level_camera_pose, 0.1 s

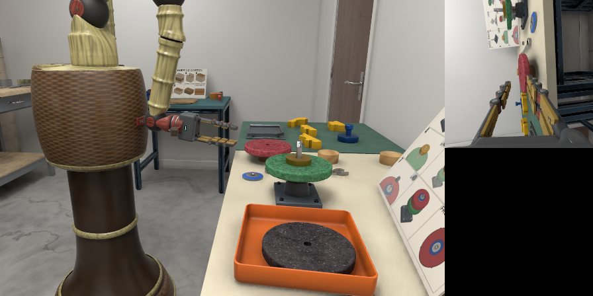R 25 252 1020, 94 13 -32, -12 99 4, 40. Camera 324, 0 28 96, 100 0 0
R506563505594513468488599504040

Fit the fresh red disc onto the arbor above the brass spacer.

R507564505
